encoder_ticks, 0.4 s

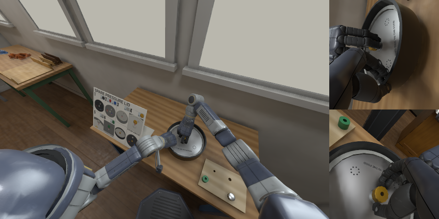R joints -1 55 -48 48 66 -115 -126, 450 -35 948, 0 0 -100, -97 23 -1, 39, tips 15 19 124, 24 73 125, 7 74 125, -10 40 66, -22 39 59. L joints 87 21 -124 118 8 -63 -23, 392 66 943, 36 21 -91, -50 87 0, 0, tips 14 -40 124, 23 -54 125, 7 -53 125, -10 -43 56, -22 -42 51. Torso joints 697. Base. Camera 110 18 1557, 65 15 -74, 23 -97 0
2042,2672,1507,2594,2798,737,614,39,15,19,124,24,73,125,7,74,125,-10,40,66,-22,39,59,3034,2292,635,3392,2136,1336,1788,0,14,-40,124,23,-54,125,7,-53,125,-10,-43,56,-22,-42,51,697,0,0,2048

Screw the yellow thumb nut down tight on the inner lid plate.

1998,2783,1240,2524,2922,731,340,39,15,20,124,24,73,125,7,74,125,-10,40,65,-21,38,59,3034,2292,634,3391,2134,1337,1789,0,15,-58,116,22,-48,122,5,-43,119,-11,-42,56,-21,-41,51,698,0,0,2048
